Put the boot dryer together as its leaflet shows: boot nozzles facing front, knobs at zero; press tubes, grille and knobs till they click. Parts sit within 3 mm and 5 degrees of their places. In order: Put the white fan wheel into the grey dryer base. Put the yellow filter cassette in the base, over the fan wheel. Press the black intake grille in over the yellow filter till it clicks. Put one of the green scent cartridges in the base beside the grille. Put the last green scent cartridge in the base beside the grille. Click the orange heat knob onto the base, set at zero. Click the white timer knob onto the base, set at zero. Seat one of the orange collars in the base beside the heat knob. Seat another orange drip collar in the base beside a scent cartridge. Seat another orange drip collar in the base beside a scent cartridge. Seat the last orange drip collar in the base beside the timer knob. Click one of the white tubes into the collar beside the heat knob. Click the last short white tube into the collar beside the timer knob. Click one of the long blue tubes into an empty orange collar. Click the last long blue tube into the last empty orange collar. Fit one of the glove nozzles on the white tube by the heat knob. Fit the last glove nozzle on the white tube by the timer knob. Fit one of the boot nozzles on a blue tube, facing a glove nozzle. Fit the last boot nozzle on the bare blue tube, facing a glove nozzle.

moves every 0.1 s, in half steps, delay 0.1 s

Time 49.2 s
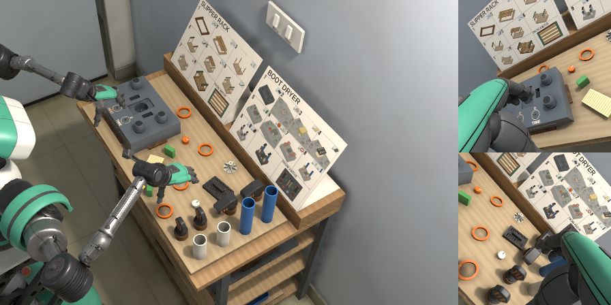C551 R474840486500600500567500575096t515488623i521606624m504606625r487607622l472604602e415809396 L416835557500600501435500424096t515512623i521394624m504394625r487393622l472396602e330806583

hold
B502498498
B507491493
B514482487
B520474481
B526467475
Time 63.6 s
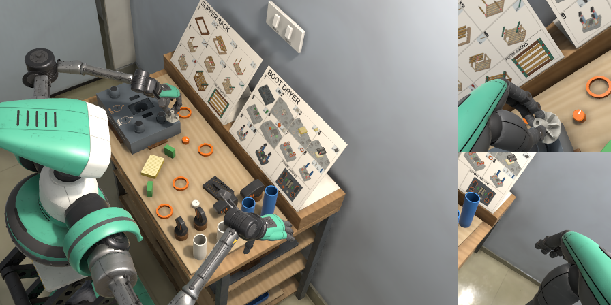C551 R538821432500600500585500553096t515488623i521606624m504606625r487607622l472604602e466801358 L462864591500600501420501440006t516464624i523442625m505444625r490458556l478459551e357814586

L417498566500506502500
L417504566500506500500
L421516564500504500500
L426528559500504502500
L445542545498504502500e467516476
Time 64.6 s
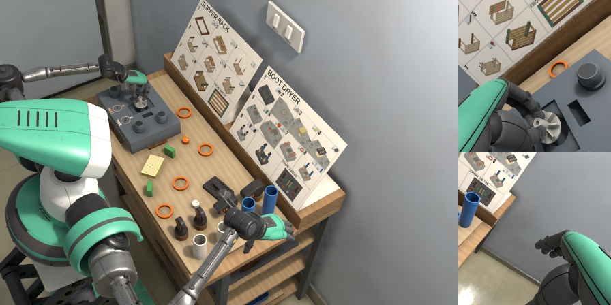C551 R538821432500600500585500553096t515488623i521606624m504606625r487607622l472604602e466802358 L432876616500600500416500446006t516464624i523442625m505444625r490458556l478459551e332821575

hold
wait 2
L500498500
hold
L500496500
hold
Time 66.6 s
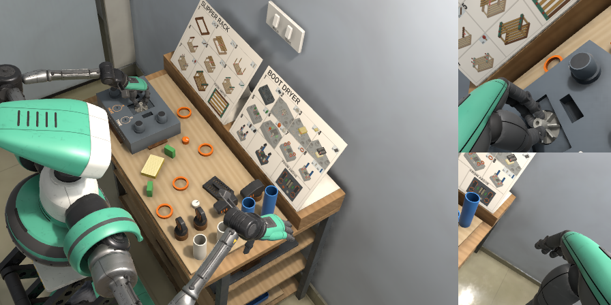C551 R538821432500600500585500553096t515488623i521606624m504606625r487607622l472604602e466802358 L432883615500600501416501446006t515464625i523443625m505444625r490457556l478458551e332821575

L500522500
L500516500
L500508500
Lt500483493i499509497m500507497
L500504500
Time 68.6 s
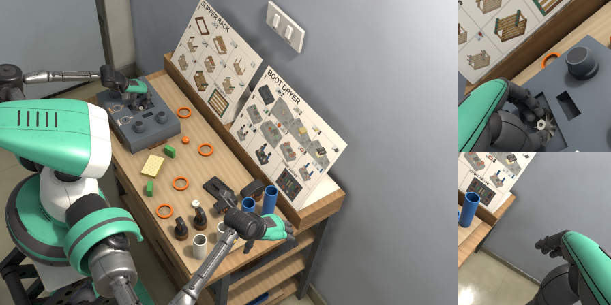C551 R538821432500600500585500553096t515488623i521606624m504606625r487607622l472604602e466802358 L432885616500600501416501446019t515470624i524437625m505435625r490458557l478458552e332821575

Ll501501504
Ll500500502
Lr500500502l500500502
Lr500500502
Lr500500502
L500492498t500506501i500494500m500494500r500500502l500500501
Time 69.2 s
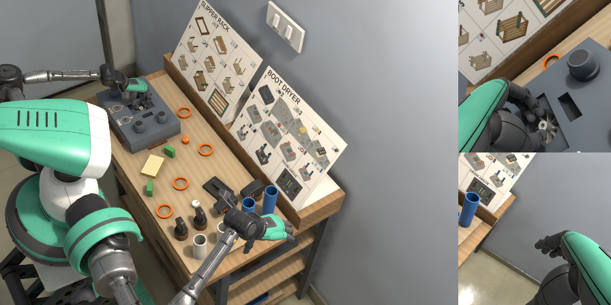C551 R538821432500600500585500553096t515488623i521606624m504606625r487607622l472604602e466802358 L432884616500600501416501446018t515469624i524437625m506436625r490460564l478460558e332821575

L500478496500502500500t500512501i500488500m500489500
L501460488500508500500t500517500i500483500m500484500r500500501
L507448471500516500500t500518500i500482500m500482500
L514448446500524500500t500518500i500483500m500482500l501501501
L521456423500532500500e497506494
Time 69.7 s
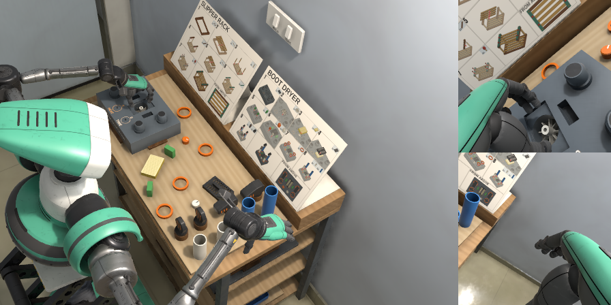C551 R538821432500600500585500553096t515488623i521606624m504606625r487607622l472604602e466802358 L433876611501600501412501453055t515488625i524417626m506417626r490460566l478460558e331821574

Re498496498 L527468404498536502500e500506500
L530482394498538502500e507502505
L531490392500540500500e511494509
L529502390498540500500e520496514
L529506390498538500500
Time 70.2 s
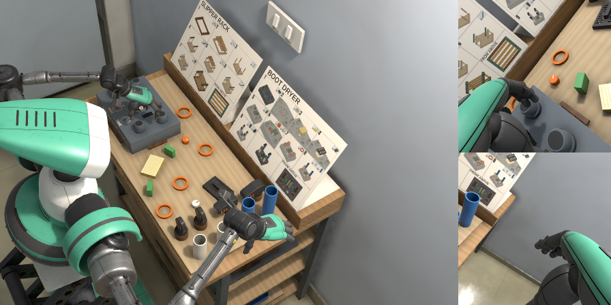C551 R538821432500600499585500553096t515488623i521606624m504606625r487607622l472604602e466801358 L440870585500600501401501485074t515498625i524409626m506408626r490460566l479461559e331821575

L529516392498538500500
L528530396498538500500
L525548404498538500500
L519562425498534500500
L512568452500528500500
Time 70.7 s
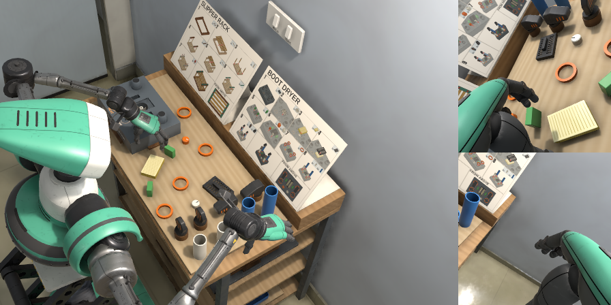C551 R538821432500600500585500553096t515488623i521606624m504606625r487607622l472604602e466801358 L447878558500600501402500520074t515498625i524409626m506408626r490460566l479461559e341819580

L507564475500520500500
L503548490
L500528498
L498512500
hold
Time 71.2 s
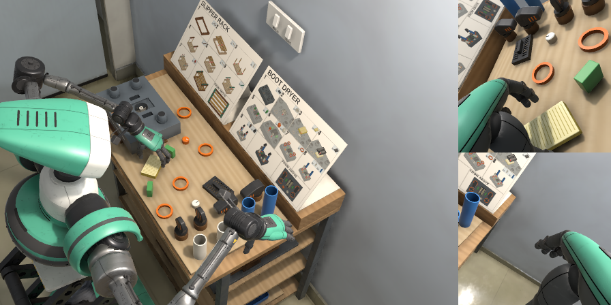C551 R538821432500600500585500553096t515488623i521606624m504606625r487607622l472604602e466801358 L448890553499600501405499531074t515498625i524409626m506408626r490460566l479461559e348820584

hold
hold
L500510502t500497500i500504500m500505500
L500520502500502500500
L500526500t500497500i500504500m500505500
L500524500t500497500i500504500m500505500
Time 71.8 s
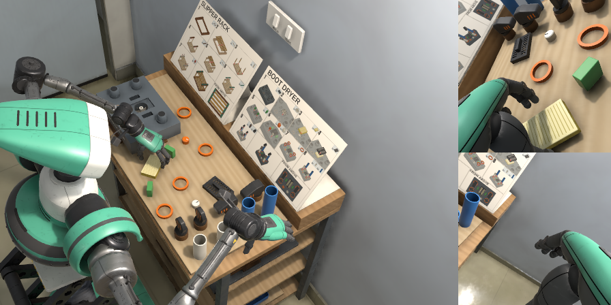C551 R538821432500600500585500553096t515488623i521606624m504606625r487607622l472604602e466801358 L448893553500600501405499532069t515496625i524412626m506412626r490460566l479461559e349820584

L500520500t500497500i500505500m500505500
L500516500t500497500m500505500
L500512500t500497500i500505500m500505500
L500506500t500497500i500505500m500505500
Lt500497500i500505500m500505500
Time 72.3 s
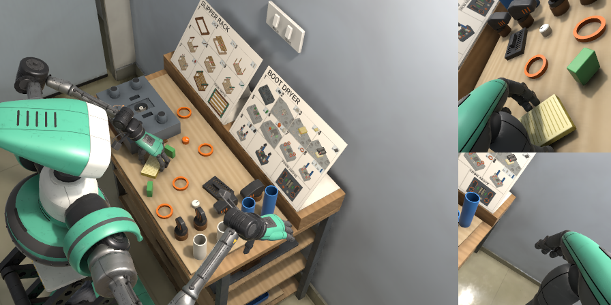C551 R538821432500600500585500553096t515488623i521606624m504606625r487607622l472604602e466801358 L448898553499600501405499532058t515492625i524418626m506419626r490460566l479461559e350821584

Lt500496500i500505500m500506500
Lt500501500i500505500m500501500
Lt501493500i499503500m500503499
Lt501483499i499506499m500506498r500500497l500500498
Lt502475497i499509498m500510497l501500497
L500500500t501477497r500500497
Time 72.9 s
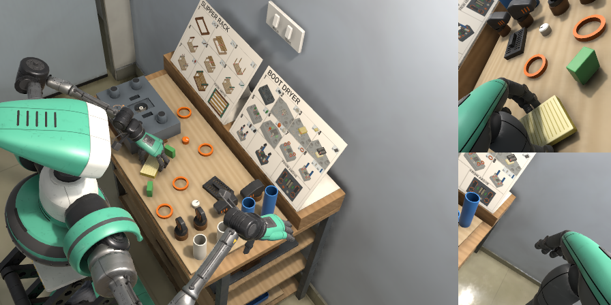C551 R538821432500600500585500553096t515488623i521606624m504606625r487607622l472604602e466801358 L448898553500600501405499532052t515490625i524423626m506423625r490460565l479461559e350821584

L500498500t501477496i499512498m500512497r500500497l501499497
L500486500r500500497
L500470502m499512497l500500498
L498450504500506500500r500500497l500500498
L497434508500512500500
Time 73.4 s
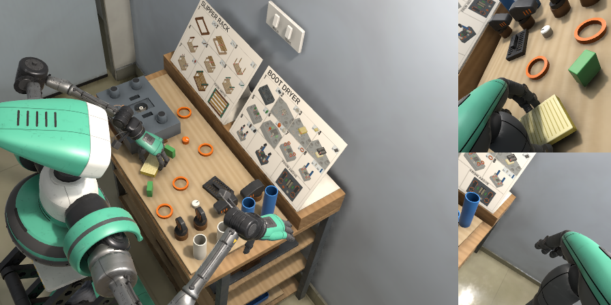C551 R538821432500600500585500553096t515488623i521606624m504606625r487607622l472604602e466801358 L449895553500600501405499532051t515489624i524423625m507424625r490460561l479460555e349821584

L494420521500518500500
L492410533500524500500r500499498l500499498
L486412554500526502500
L482424573498526502500
L478444589498526500500r500499499l500499499
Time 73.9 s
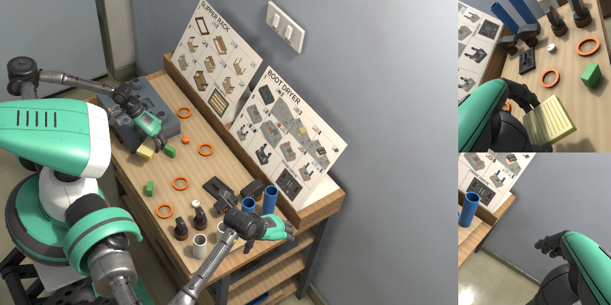C551 R538821432500600500585500553096t515488623i521606624m504606625r487607622l472604602e466801358 L447875560500600501412499548051t515489624i524424625m506424625r490459557l478459552e344818582

L473464598500526500500
L472482606500526502500
L473494608500526502500r499499499
L473504608500526502500
L473510608500526502500e536488516
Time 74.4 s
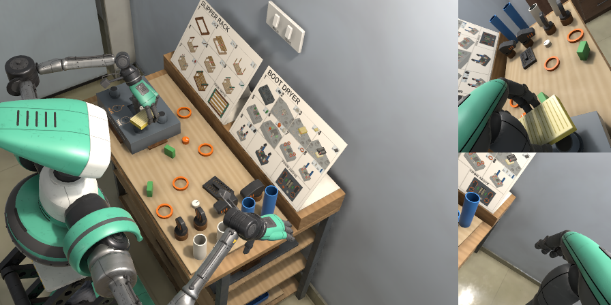C551 R538821432500600500585500553096t515488623i521606624m504606625r487607622l472604602e466801358 L440866586500600500426500567050t515489624i524424625m506424625r490458556l478458551e345817582

L472518604500526500500e545486519
L473524598502524500500e551486518
L477538579502520502500e548498514
L487544558502516502500
L492546531502510502500
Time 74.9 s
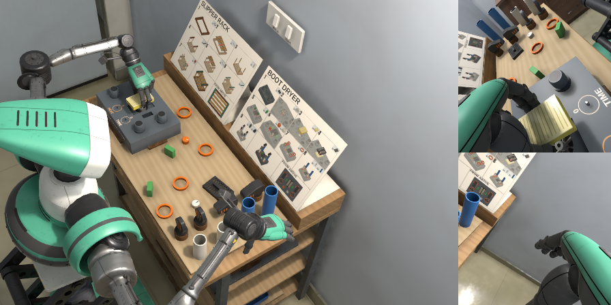C551 R538821432500600500585500553096t515488623i521606624m504606625r487607622l472604602e466801358 L433871612501600499443501582050t515489624i524424625m506424625r490458556l478458551e356815586

L495534511
L498518500
hold
hold
hold
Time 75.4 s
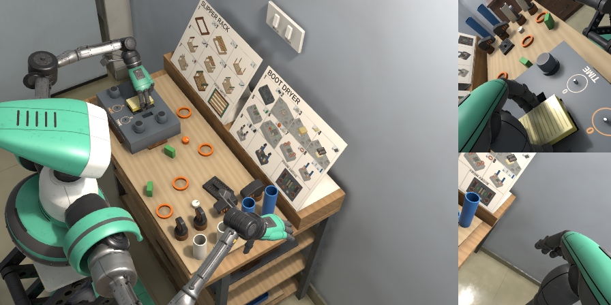C551 R538821432500600500585500553096t515488623i521606624m504606625r487607622l472604602e466801358 L432879616500600500446500584050t515489624i524424625m506424625r490458556l478458551e360816587

L502502498
L503504496502502500500
L503510496
L502516498
L500518500
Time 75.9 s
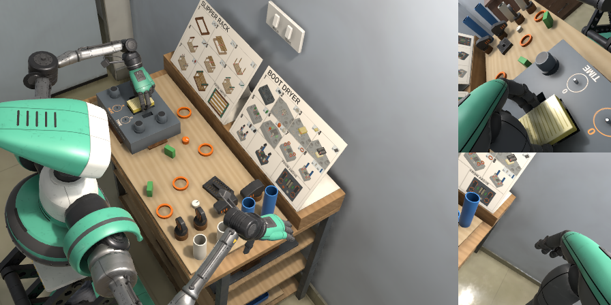C551 R538821432500600500585500553096t515488623i521606624m504606625r487607622l472604602e466801358 L433880615500600501447499585050t515489624i524424625m506424625r490458556l478458551e360816587

L500514500
L500508500
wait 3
Lt500488499i500506499m500506499
L500504500t500499500i500500501m500501500
Lt500501500i500499500m500499500
Lt500501500i500498500m500498500
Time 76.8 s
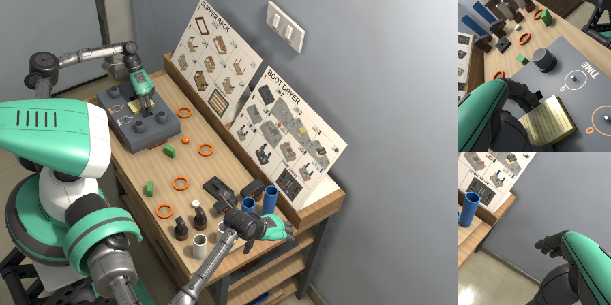C551 R538821432500600500585500553096t515488623i521606624m504606625r487607622l472604602e466801358 L433883615500600501447499585053t515491624i524424626m506423625r490458556l478458551e360817587

Lt500501500i500497500m500497500
L498502500t500502500i500496500m500497500
L500498500t500504500i500490500m500491500r500500503l500501503
L500494500t500502500i500489500m500490500r500501504
L500486498t500499500i500491500m500493500r500502508l501502506
L500482500i500499500m500499500l500501503
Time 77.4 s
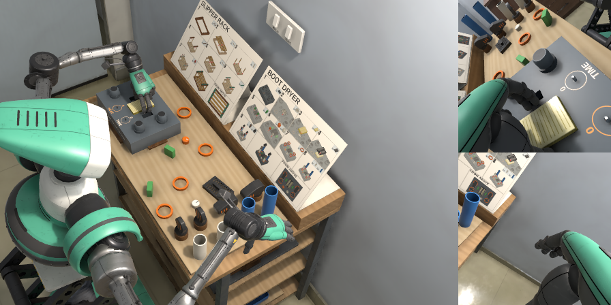C551 R538821432500600500585500553096t515488623i521606624m504606625r487607622l472604602e466801358 L433882615500600501447499585066t515495624i524413625m506414625r490459559l478459554e360817587

L500484500i500502500l500500503
L500488500r500500502l500500502
Lt500499500m500501500r500500502
L500496500
Ll501500501
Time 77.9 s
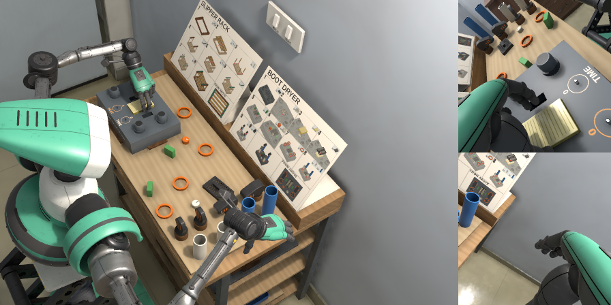C551 R538821432500600500585500553096t515488623i521606624m504606625r487607622l472604602e466801358 L433879615500600501447499585063t515492624i524414625m506414625r490460565l478460558e360817587

hold
L500498500t500497500i500503500m500503500l501501501
L500486498t500492500i500509500m500508500
L503472494500496500500t500488500i500512500m500512500
L510462485500490500500t500489500i500512500m500512500
L521458475500482500500t501500500i500501500m500501500
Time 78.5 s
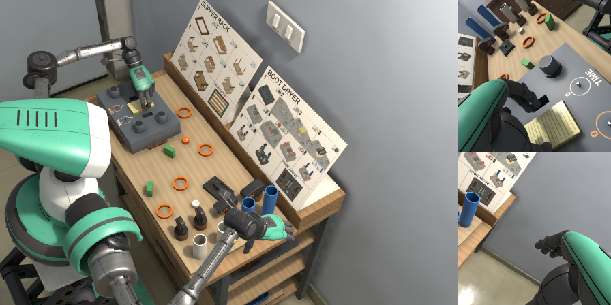C551 R538821432500600500585500553096t515488623i521606624m504606625r487607622l472604602e466801358 L433876614500600501446499584049t515486624i524422625m506421625r490460566l479461559e359816587

L536462463500474500500t500495499i500503499m500502499r500500499
L544472450500468500500t499500500i500502500m500503500r500499500
L551482442500464498500t500496500i500505500
L553492439500462498500t500497500
L555500439498462498500t501492499i499503500m500503499r500500499
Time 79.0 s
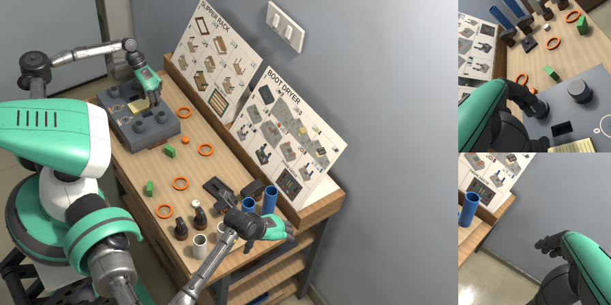C551 R538821432500600500585500553096t515488623i521606624m504606625r487607622l472604602e466801358 L443868604499600502427498569036t515480624i524429625m506429625r490460566l479461559e354815585

L555504437498464498500t500499500i500501500m500501500r500501500e500492502
L555508437500464498500t500497500i500502500m500502500
L555510437500462498500t500502500i500499500m500499500
L555512437500462500500t500501500i500499500m500499500
L553512437500462500500
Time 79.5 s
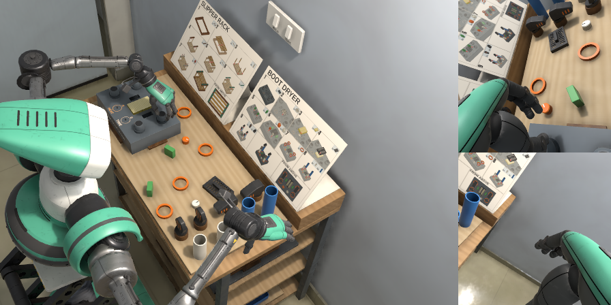C551 R538821432500600499585500553096t515488623i521606624m504606625r487607622l472604602e466801358 L457869587499600501408499540029t515475624i524432625m506431625r490460566l479461559e355814586

L555512437500464498500
L555512437500464498500
L555512439500462498500e557480507
L555514439500462498500e565478506
Re498496500 L555512437500462498500
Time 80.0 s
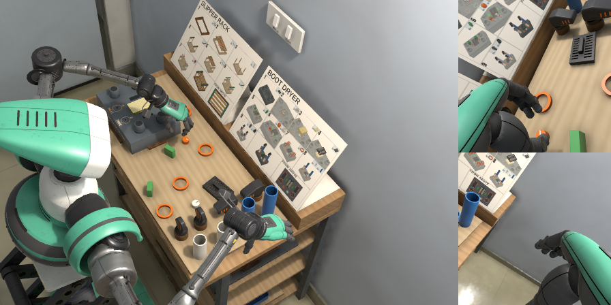C551 R538821432500600499585500553096t515488623i521606624m504606625r487607622l472604602e466801358 L472873571499600501400499507031t515476624i524430625m506430625r490460566l479461559e366811588

L553514437500462500500
L555508437500462498500
L553514437500462500500
L555512439500462500500
L555512439500462500500
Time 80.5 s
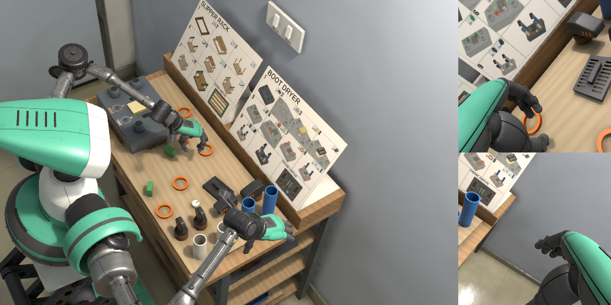C551 R538821432500600499585500553096t515488623i521606624m504606625r487607622l472604602e466801358 L486876555499600501404500473031t515476624i524430625m506430625r490460566l479461559e389807586

L555512439500462498500
L555512437500462498500
L553516439500462500500e598508444
L549520442500464500500e588510441
L542526449500470498500e574516443
